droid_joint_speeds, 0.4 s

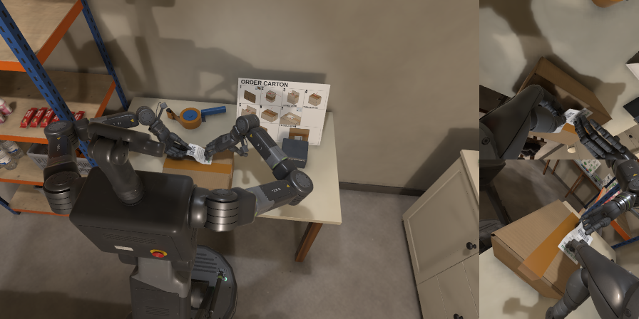R joints 48 45 -51 100 -92 82 125, 405 -172 939, 2 -9 -100, -14 99 -9, 96, tips 15 -36 106, 21 130 107, 5 130 107, -13 131 104, -31 125 83. L joints 70 36 -86 95 -75 61 -53, 412 -5 968, -23 -93 -27, 0 -28 96, 0, tips 16 -41 125, 21 -52 125, 4 -52 125, -13 -48 122, -28 -50 110. Torso joints 373. Base. Camera -364 -320 2047, 57 7 -82, 12 -99 0

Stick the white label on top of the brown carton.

[0.00, 0.00, 0.00, 0.00, 0.00, 0.00, 0.00, 0.00, 0.000, 0.000, 0.000, 0.000, 0.000, 0.000, -0.001, 0.000, 0.002, 0.000, 0.000, 0.000, 0.000, 0.000, 0.000, 0.00, 0.00, 0.00, 0.00, 0.00, 0.00, 0.00, 1.00, -0.004, 0.032, 0.008, 0.001, -0.017, 0.005, -0.001, -0.017, 0.005, 0.000, -0.007, 0.000, 0.000, -0.006, 0.000, 0.000, 0.000, 0.000, 0.000]
